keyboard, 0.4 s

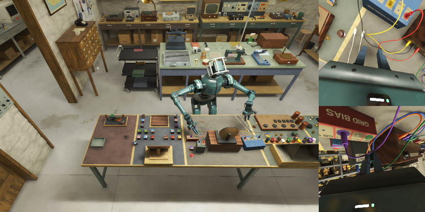R 403 1580 1144, 53 58 -62, 75 2 66, 11. L 998 1518 1281, 11 95 -29, -94 0 -35, 31. Base. Camera 2500, -1 71 71, 100 2 0

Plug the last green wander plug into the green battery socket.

R> d2 f7 s4 x11
